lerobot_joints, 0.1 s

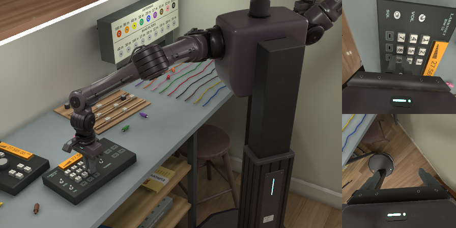R joints 16 136 -6 125 -72 43 123, 326 -395 329, 0 0 -100, 0 -100 0, 110. L joints 71 135 -112 90 -55 13 -11, -4 663 58, 0 0 -100, 84 54 0, 15. Torso joints 805. Base. Camera -1244 736 1038, 81 -25 -53, -31 -95 -3
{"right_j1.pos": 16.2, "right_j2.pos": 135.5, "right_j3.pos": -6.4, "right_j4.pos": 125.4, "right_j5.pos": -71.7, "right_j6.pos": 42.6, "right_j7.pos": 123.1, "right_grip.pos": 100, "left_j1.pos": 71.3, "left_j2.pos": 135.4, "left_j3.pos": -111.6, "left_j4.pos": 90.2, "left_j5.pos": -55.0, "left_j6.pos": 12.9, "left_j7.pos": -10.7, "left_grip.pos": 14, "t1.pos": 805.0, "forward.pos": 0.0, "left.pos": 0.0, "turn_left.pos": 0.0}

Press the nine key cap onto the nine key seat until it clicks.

{"right_j1.pos": 16.2, "right_j2.pos": 135.7, "right_j3.pos": -6.0, "right_j4.pos": 125.6, "right_j5.pos": -71.8, "right_j6.pos": 42.8, "right_j7.pos": 123.4, "right_grip.pos": 100, "left_j1.pos": 72.2, "left_j2.pos": 134.3, "left_j3.pos": -113.5, "left_j4.pos": 89.2, "left_j5.pos": -53.9, "left_j6.pos": 12.7, "left_j7.pos": -10.7, "left_grip.pos": 0, "t1.pos": 804.2, "forward.pos": 0.0, "left.pos": -0.1, "turn_left.pos": 0.0}
